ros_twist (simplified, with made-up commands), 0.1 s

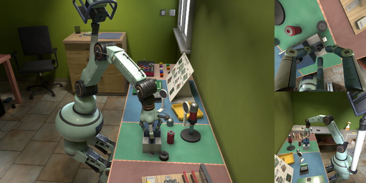R 449 -326 134, 12 3 -99, -75 -65 -11, 34, tips 0 -26 145, 21 12 145, -21 12 145. Base. Camera 557 -1151 820, -19 86 -48, 98 20 -2

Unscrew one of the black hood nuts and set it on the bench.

twist: {linear: {x: 0.010, y: 0.014, z: -0.033}, angular: {x: 0.52, y: 0.58, z: -1.48}}
gripper: {position: 0.005}
thumb: {thumb_x: 0.000, thumb_y: 0.128, thumb_z: -0.043}
index: {index_x: -0.148, index_y: -0.084, index_z: -0.075}
middle: {middle_x: 0.148, middle_y: -0.084, middle_z: -0.075}
cmd_vel: {linear: {x: 0.000, y: 0.000}, angular: {z: 0.00}}
